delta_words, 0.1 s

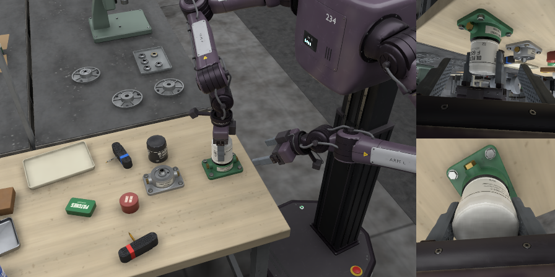R 17 979 1054, 0 100 0, 8 0 100, 67. L 143 927 984, -71 59 39, -48 0 -88, 88. Base. Camera 1859, -2 66 75, 100 3 0

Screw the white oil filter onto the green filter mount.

R right 2 tipaway 1 cw 25 close 10 L right 0 B500500500
